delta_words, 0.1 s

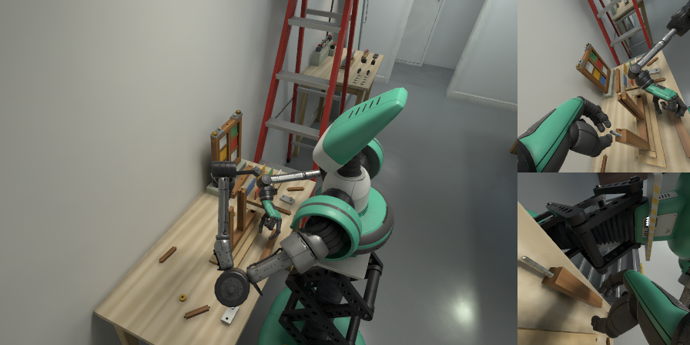R 89 1078 945, -36 76 -54, 78 -7 -63, 42, tips 15 18 124, 24 75 125, 7 75 125, -10 40 66, -21 39 59. L -67 797 873, -1 100 0, 10 0 -99, 9, tips 15 -35 124, 24 -59 125, 6 -59 125, -10 -40 66, -21 -39 59. Base. Camera 1158, 3 62 78, 100 -5 0

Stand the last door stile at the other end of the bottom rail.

R right 7 down 10 near 15 tipnear 1 ccw 8 tipleft 3t500500500i500500500m500500500r500500500l500500500 L open 1t500500501i500500500m500500501r500501500l501500500 B500500500
